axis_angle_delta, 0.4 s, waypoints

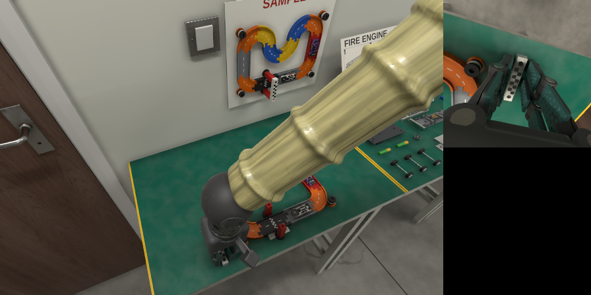R 471 117 26, 5 9 -99, -21 97 8, 23. Base. Camera 260 127 583, 69 -9 -72, -18 -98 -5

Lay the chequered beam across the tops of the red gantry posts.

position: 0.4 0.0 1.7; rotation: -0.85 0.51 -0.13 1.9
base: 0.0 0.0 0.0
